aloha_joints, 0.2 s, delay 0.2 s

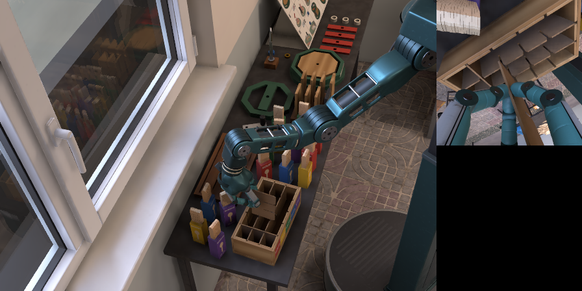R joints -73 56 52 2 -90 -161, 208 532 158, -32 -26 -91, -49 -78 39, 1, tips 0 -7 151, 9 5 153, -6 4 152. Torso joints 656. Base. Camera -586 1179 1527, 56 -39 -73, -64 -76 -9
[-1.268, 0.976, 0.912, 0.027, -1.572, -2.810, 0.00, 0.000, -0.007, 0.151, 0.009, 0.005, 0.153, -0.006, 0.004, 0.152, 0.656, 0.000, 0.000, 0.000]

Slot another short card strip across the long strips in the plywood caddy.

[-1.470, 0.838, 1.341, -0.484, -1.676, -2.826, 0.00, 0.000, 0.002, 0.146, -0.007, -0.004, 0.143, 0.006, -0.004, 0.144, 0.656, 0.000, 0.000, 0.000]
